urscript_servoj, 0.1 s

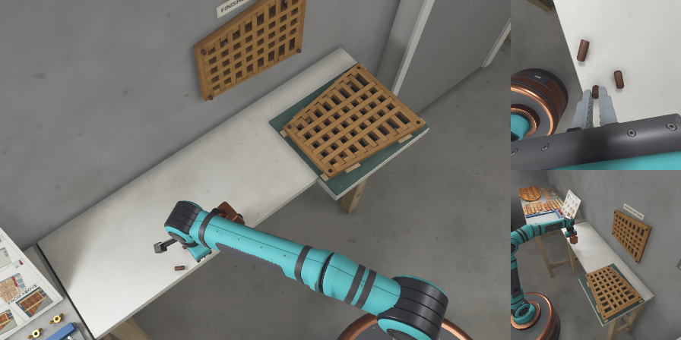R joints -20 11 94 0 75 117, 725 236 32, 0 0 -100, 99 -13 0, 11. Camera 268 433 1419, 33 -32 -89, -70 -71 -1
servoj([-0.3418, 0.1942, 1.6334, -0.0029, 1.3081, 2.0394])
rq_move(230)

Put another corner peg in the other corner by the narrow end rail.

servoj([-0.3414, 0.1899, 1.6138, -0.0032, 1.3314, 2.0391])
rq_move(255)
